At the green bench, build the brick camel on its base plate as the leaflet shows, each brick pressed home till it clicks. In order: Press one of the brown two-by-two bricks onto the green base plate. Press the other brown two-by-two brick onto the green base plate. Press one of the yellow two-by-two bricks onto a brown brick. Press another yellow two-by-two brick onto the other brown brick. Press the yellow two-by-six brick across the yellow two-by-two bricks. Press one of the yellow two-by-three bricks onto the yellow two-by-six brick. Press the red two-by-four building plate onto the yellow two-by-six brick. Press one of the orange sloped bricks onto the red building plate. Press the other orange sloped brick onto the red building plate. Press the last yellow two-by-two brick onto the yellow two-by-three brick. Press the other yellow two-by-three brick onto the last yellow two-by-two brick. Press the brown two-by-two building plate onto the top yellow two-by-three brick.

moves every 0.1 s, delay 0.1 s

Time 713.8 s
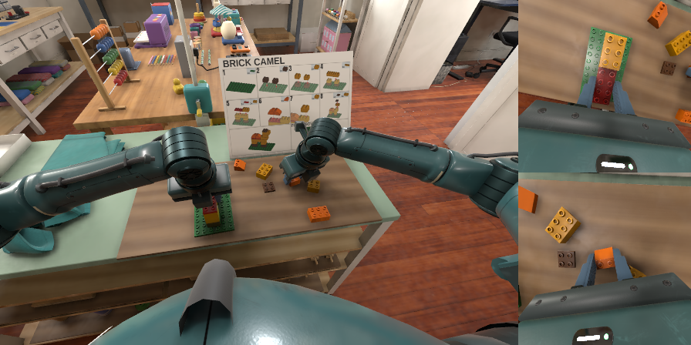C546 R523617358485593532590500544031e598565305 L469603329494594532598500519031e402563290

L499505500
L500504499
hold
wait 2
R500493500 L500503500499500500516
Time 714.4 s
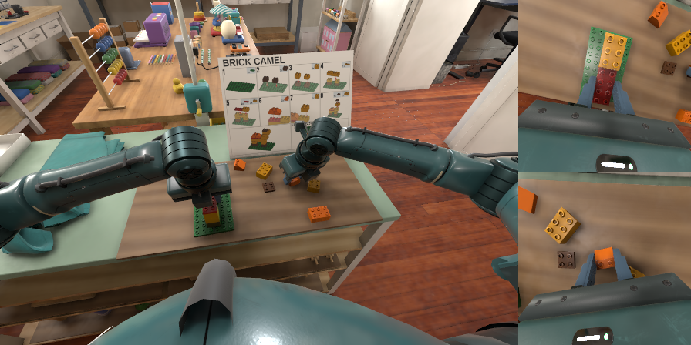C546 R523617357485593532590500544031e598565305 L469602328494595532598500519031e402563289

R498484499 L499501500499500500517
R491475496500501500500 L498492499499501500500
R482471492499502500500e489490512 L494481498500504500516
R472473487499504500500e480492516 L481476494500512500500e476483489
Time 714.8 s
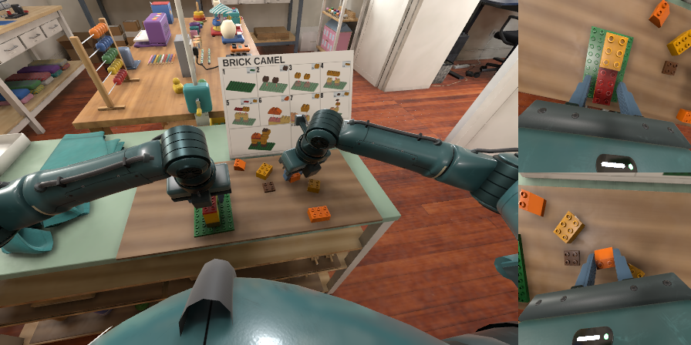C546 R521611356485593532590500543031e597563306 L469602328494595531598500519048e401563289

R464479482500505500500e471496518 L467474490500521500515
R458484480500506500500 L458477486501528500500
R457487479499506500500 L453481483501532500518
R456488479499506500500 L451483482501533500500
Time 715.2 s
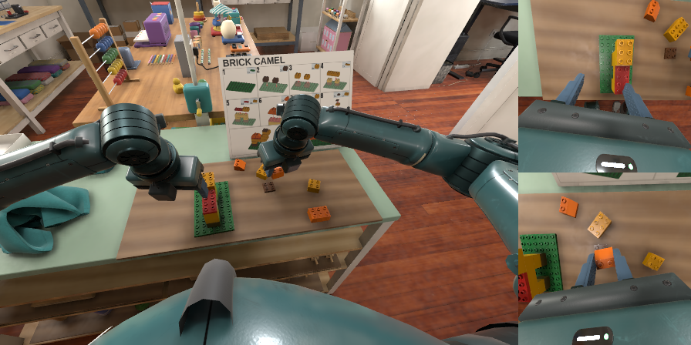C546 R507602350487594533593500537031e586561313 L457591324503595532600500491072e387555280

R456488479500505500500 L451484482500533500516
R456488479500505500500 L452487482500532500500
R457488479499506500500 L457491484500529500506
R458490479499506501500 L468501488501522501500
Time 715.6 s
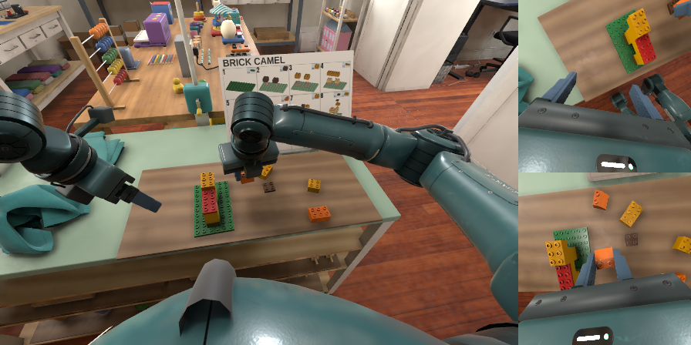C546 R491597342490594533595500530031e567561319 L439585317517594529587499451096e369549254

R461491481500505501500e457493503 L481509493500513501500
R468496485500504500500e467488503 L491509497500506500500
R477500489500503500500e477487502 L497504499500502500500
R488504494e490493501 L500501500
